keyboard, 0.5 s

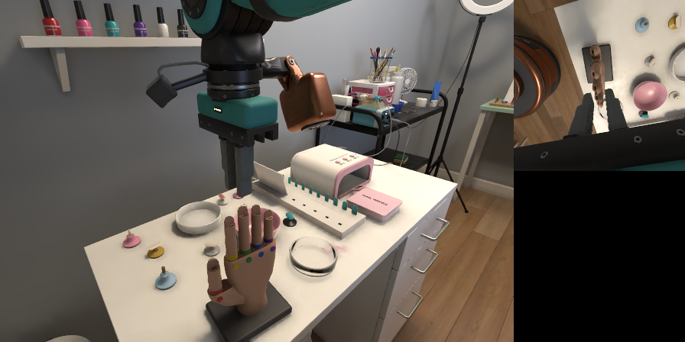R -28 173 332, 0 100 0, -64 0 77, 18. Camera 435, 0 42 91, 100 1 0

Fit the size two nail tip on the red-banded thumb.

> d63 f19 w70 q21
